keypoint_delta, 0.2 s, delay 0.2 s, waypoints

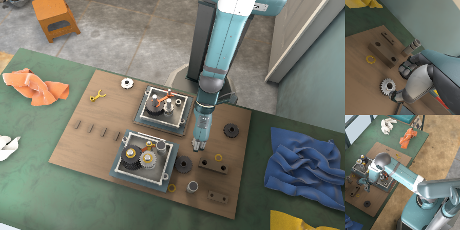R 122 773 250, 0 100 0, -23 0 -97, 53, tips 15 13 124, 24 81 125, 7 81 125. Base. Camera 858, 3 92 40, 100 -3 0

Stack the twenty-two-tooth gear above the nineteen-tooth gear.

R500518500499501495501501504t500500500 B500500500
